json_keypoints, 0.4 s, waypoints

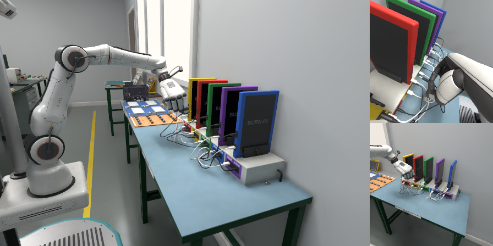R 677 4 165, 28 -2 -96, -9 -100 -1, 0, tips 24 56 154, 26 75 157, 9 64 89, -14 61 79, -31 59 72. Base. Camera 174 -911 452, 47 83 -30, 88 -48 2
{"arm": {"points": [642.7, 6.3, 280.3, 677.8, 14.3, 165.4, 675.9, -5.6, 165.2], "thumb": [24.2, 56.1, 154.5], "index": [26.4, 74.9, 156.6], "middle": [8.9, 64.0, 88.6], "ring": [-14.2, 61.2, 79.4], "little": [-31.2, 59.2, 72.1]}, "base": [0.0, 0.0, 0.000]}

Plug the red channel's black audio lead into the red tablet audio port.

{"arm": {"points": [661.7, 1.1, 277.0, 698.1, 7.1, 162.4, 695.6, -12.7, 162.3], "thumb": [26.2, 65.6, 149.5], "index": [28.4, 65.4, 151.6], "middle": [8.9, 64.1, 88.7], "ring": [-14.3, 61.5, 78.8], "little": [-30.4, 58.7, 72.5]}, "base": [-0.1, 0.0, 0.000]}
